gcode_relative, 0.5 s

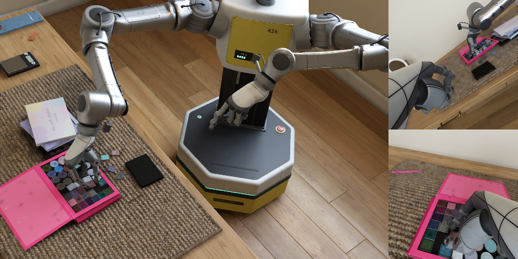R 782 -444 41, 20 43 -88, 65 -73 -20, 6, tips 16 34 134, 17 66 135, 7 47 80, -11 43 71. L 595 -61 184, 12 -12 -99, -71 68 -17, 0, tips 27 -85 102, 31 -119 131, 6 -44 71, -10 -41 63. Camera 1711 -99 1319, -68 -4 -73, -14 99 8

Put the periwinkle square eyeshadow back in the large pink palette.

T1 G91 G1 X-5.4 Y-5.0 Z-1.2 A0.0 B0.1 C-0.5 S5.9
